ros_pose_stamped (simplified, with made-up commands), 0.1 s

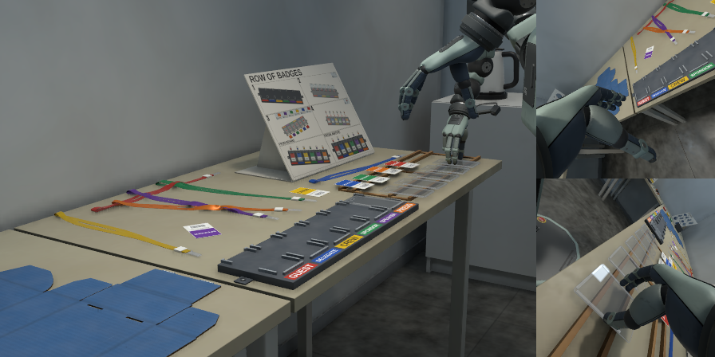R 245 -362 24, 0 1 -100, 39 92 1, 49, tips 13 9 104, 20 69 105, 5 71 105, -9 34 53. L 327 457 271, 0 0 -100, -100 0 0, 81, tips 13 10 103, 18 -89 104, 3 -90 105, -11 -90 102. Base. Camera 370 1518 427, 20 -95 -24, -98 -20 -2
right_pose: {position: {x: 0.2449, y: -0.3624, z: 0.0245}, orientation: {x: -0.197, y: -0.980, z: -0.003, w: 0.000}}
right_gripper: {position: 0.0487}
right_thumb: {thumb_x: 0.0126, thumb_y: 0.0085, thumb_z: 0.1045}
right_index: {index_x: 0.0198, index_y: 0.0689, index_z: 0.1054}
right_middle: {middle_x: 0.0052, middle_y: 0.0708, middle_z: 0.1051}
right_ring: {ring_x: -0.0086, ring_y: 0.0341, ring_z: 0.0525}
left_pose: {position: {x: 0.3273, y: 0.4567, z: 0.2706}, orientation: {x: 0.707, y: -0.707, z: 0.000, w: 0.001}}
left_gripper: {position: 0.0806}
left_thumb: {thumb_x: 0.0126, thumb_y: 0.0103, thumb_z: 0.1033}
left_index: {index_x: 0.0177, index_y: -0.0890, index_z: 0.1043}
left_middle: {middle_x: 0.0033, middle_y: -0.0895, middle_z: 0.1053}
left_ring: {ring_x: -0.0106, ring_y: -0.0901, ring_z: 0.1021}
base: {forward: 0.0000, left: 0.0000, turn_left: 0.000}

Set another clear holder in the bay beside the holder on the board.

right_pose: {position: {x: 0.2445, y: -0.3634, z: 0.0328}, orientation: {x: -0.197, y: -0.980, z: -0.001, w: 0.001}}
right_gripper: {position: 0.0337}
right_thumb: {thumb_x: 0.0136, thumb_y: 0.0236, thumb_z: 0.1035}
right_index: {index_x: 0.0197, index_y: 0.0631, index_z: 0.1054}
right_middle: {middle_x: 0.0052, middle_y: 0.0618, middle_z: 0.1041}
right_ring: {ring_x: -0.0086, ring_y: 0.0342, ring_z: 0.0511}
left_pose: {position: {x: 0.3274, y: 0.4563, z: 0.2709}, orientation: {x: 0.707, y: -0.707, z: -0.001, w: 0.001}}
base: {forward: -0.0002, left: -0.0001, turn_left: 0.000}
